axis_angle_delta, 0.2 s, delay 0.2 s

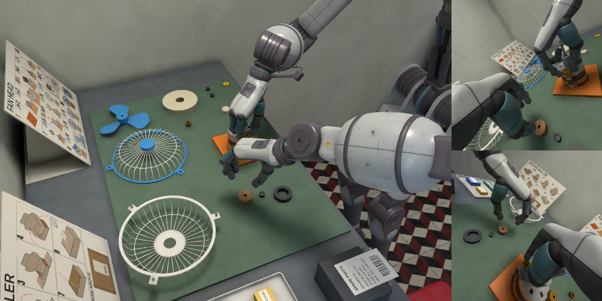R 557 -75 107, -1 0 -100, 94 33 -1, 10, tips 23 34 153, 24 77 154, 9 54 90. L 632 72 103, 14 -15 -98, -65 73 -21, 44, tips 21 -26 153, 34 -90 154, 9 -90 154. Base. Camera 943 701 844, -28 -68 -68, -92 40 -2

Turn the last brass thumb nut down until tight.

right position: 0.0 0.0 0.0; rotation: 0.02 0.00 -1.00 19.4; gripper: 0.0; thumb: 0.1 2.4 -0.7; index: 0.3 -2.0 -0.7; middle: 0.0 0.0 -0.4
left position: 0.0 0.0 0.0; gripper: 4.4; thumb: 0.0 0.0 0.0; middle: 0.0 0.0 0.0
base: 0.0 0.0 0.0
